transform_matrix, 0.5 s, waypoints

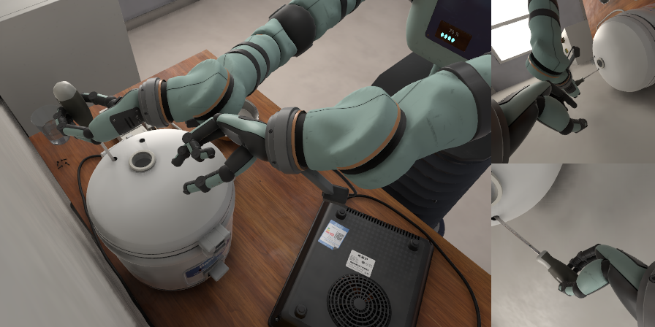R 768 -262 393, 27 -96 -11, 95 28 -11, 23, tips 13 20 105, 20 56 105, 5 56 105. L 723 -46 427, 85 -25 -47, 28 96 0, 15, tips 13 -20 104, 13 -59 105, 5 -37 62. Camera 834 185 778, -39 -45 -80, -76 65 1
right matrix: -0.134 0.953 0.271 0.768 0.071 0.282 -0.957 -0.262 -0.988 -0.109 -0.106 0.393; gripper: 0.023; thumb: 0.013 0.020 0.105; index: 0.020 0.056 0.105; middle: 0.005 0.056 0.105
left matrix: -0.449 0.282 0.848 0.723 0.131 0.960 -0.249 -0.046 -0.884 -0.001 -0.468 0.427; gripper: 0.015; thumb: 0.013 -0.020 0.104; index: 0.013 -0.059 0.105; middle: 0.005 -0.037 0.062

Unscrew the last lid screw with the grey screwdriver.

right matrix: -0.135 0.953 0.271 0.769 0.072 0.282 -0.957 -0.262 -0.988 -0.110 -0.107 0.390; gripper: 0.008; thumb: 0.017 0.038 0.100; index: 0.019 0.046 0.103; middle: 0.005 0.048 0.102
left matrix: -0.450 0.282 0.848 0.724 0.132 0.959 -0.249 -0.046 -0.883 0.000 -0.469 0.427; index: 0.012 -0.059 0.105; middle: 0.005 -0.037 0.063
